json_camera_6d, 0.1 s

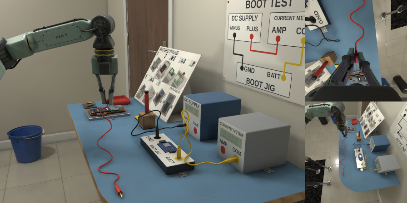R -156 -10 1013, 0 94 34, -100 3 -7, 11. Base. Camera 408, -1 -96 -27
{"arm": {"position": [-0.156, -0.010, 1.013], "rotation": [0.078, 0.340, -0.937, -0.997, 0.030, -0.072], "gripper": 0.011}, "base": [0.000, 0.000, 0.000]}

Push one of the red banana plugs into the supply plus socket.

{"arm": {"position": [-0.116, -0.018, 0.996], "rotation": [-0.194, 0.338, -0.921, -0.981, -0.044, 0.190], "gripper": 0.000}, "base": [0.000, 0.000, 0.000]}
